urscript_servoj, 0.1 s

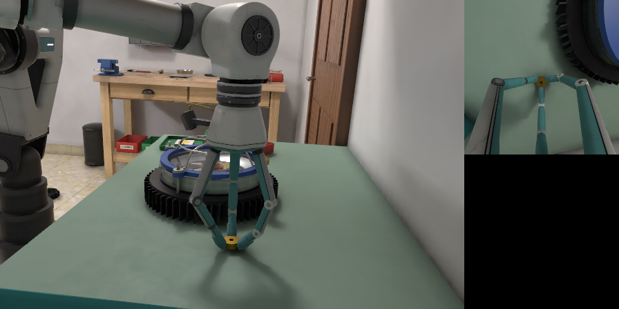R joints 123 63 -119 103 100 -82 2, 591 -409 16, 0 0 -100, 83 56 0, 18, tips 0 -16 199, 13 7 199, -13 7 199. Torso joints 253. Base. Camera 612 -910 294, -5 96 -28, 100 7 4
servoj([2.1477, 1.0995, -2.0761, 1.7911, 1.7398, -1.4323, 0.0336])
rq_move(229)
set_thumb([0.000, -0.016, 0.199])
set_index([0.013, 0.007, 0.199])
set_middle([-0.013, 0.007, 0.199])
set_torso([0.253])
set_base([0.000, 0.000, 0.0000])

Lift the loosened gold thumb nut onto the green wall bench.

servoj([2.1475, 1.0992, -2.0760, 1.7907, 1.7401, -1.4324, 0.0318])
rq_move(227)
set_thumb([0.000, -0.017, 0.199])
set_index([0.015, 0.007, 0.199])
set_middle([-0.014, 0.007, 0.199])
